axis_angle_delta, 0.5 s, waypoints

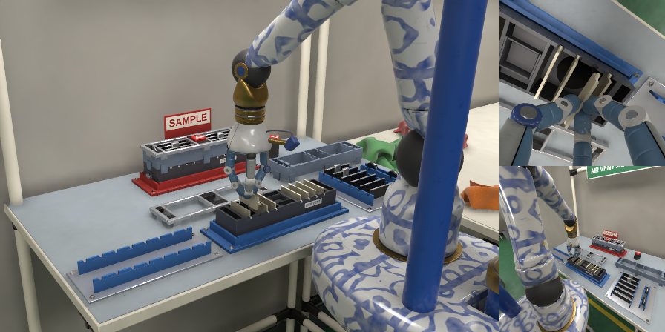R 358 167 96, 0 1 -100, 1 100 1, 3, tips 0 -10 147, 7 5 147, -8 5 147. Base. Camera -478 807 563, 74 -57 -37, -60 -80 2

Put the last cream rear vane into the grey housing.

position: 0.0 -0.1 -1.8; rotation: -0.03 0.00 1.00 0.5; gripper: 0.0; thumb: 0.0 0.3 -0.2; index: -0.2 -0.2 -0.1; middle: 0.3 -0.2 -0.2
base: 0.0 0.0 0.0
